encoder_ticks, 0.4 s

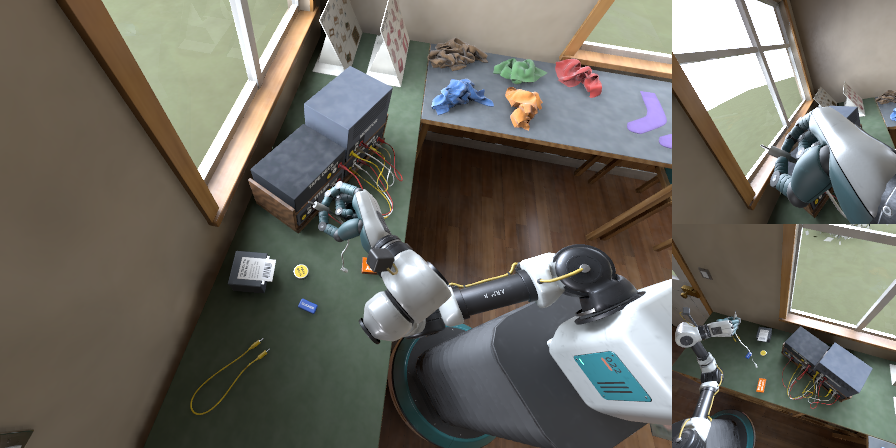R joints 60 12 100 -67 -98 82, 469 -466 577, 63 -64 -44, -58 -76 29, 2, tips 19 34 106, 19 56 108, 7 45 63, -10 43 57, -22 42 52. Torso joints 345. Base. Camera 577 -194 1054, -22 -43 -88, -91 40 3
2734,2180,3184,1291,935,2983,2,19,34,106,19,56,108,7,45,63,-10,43,57,-22,42,52,345,0,0,2048

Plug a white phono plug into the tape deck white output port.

2735,2179,3185,1290,934,2981,0,19,39,104,19,50,105,7,44,63,-10,43,57,-21,42,51,345,0,0,2048
